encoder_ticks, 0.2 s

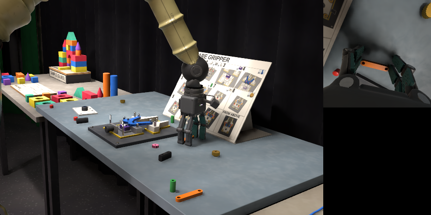R joints 130 -5 -17 108 35 -29 38, 704 -331 15, 0 0 -100, -97 -23 0, 76. Torso joints 616. Base. Camera -122 -1125 408, 63 73 -25, 76 -65 2
3530,1991,1858,3274,2445,1723,2483,76,616,0,0,2048

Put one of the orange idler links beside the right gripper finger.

3549,1984,1852,3280,2441,1708,2487,66,616,0,0,2048
